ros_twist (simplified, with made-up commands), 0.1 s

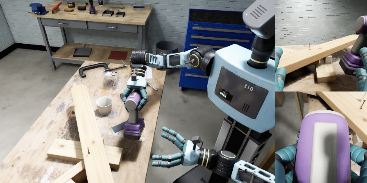R 440 -247 1127, 49 54 -69, 72 -69 -3, 33, tips 19 -21 130, 19 27 130, -19 22 131, -19 -22 130. L 467 -27 1120, 61 -79 0, -79 -61 0, 112, tips 19 66 131, 19 -66 131, -19 -66 131, -19 66 131. Camera 788 322 1734, -43 -66 -62, -84 54 0

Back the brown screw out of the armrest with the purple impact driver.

right_twist: {linear: {x: 0.110, y: 0.025, z: 0.099}, angular: {x: 0.51, y: -0.47, z: 0.07}}
right_gripper: {position: 0.018}
right_thumb: {thumb_x: 0.000, thumb_y: 0.000, thumb_z: 0.000}
right_index: {index_x: 0.000, index_y: 0.000, index_z: 0.000}
right_middle: {middle_x: 0.000, middle_y: 0.000, middle_z: 0.000}
right_ring: {ring_x: 0.000, ring_y: 0.000, ring_z: 0.000}
left_twist: {linear: {x: 0.000, y: 0.000, z: 0.000}, angular: {x: 0.00, y: 0.00, z: 0.00}}
left_gripper: {position: 0.112}
left_thumb: {thumb_x: 0.000, thumb_y: 0.000, thumb_z: 0.000}
left_index: {index_x: 0.000, index_y: 0.000, index_z: 0.000}
left_middle: {middle_x: 0.000, middle_y: 0.000, middle_z: 0.000}
left_ring: {ring_x: 0.000, ring_y: 0.000, ring_z: 0.000}
